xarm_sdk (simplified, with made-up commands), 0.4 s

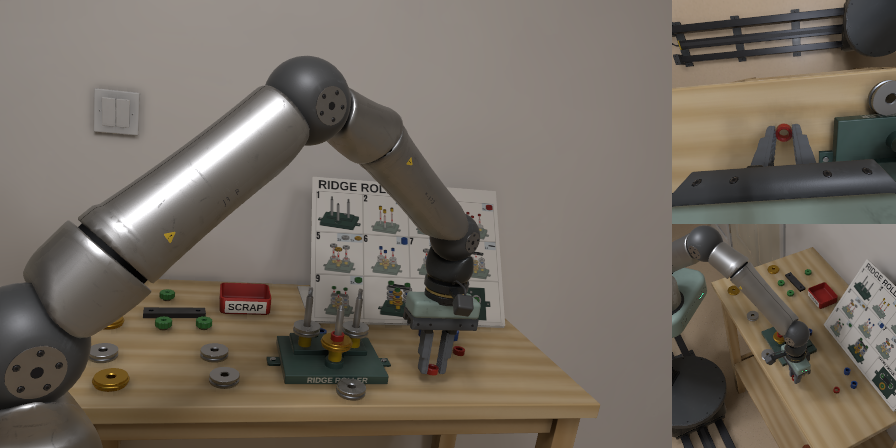R 623 -167 874, 0 0 -100, -72 69 0, 21. Base. Camera -213 -494 1319, 81 53 -25, 57 -81 12
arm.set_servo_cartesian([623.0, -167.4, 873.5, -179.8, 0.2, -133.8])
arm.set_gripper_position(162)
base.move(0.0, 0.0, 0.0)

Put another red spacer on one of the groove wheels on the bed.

arm.set_servo_cartesian([590.5, -96.4, 926.5, -179.9, 0.1, -133.8])
arm.set_gripper_position(75)
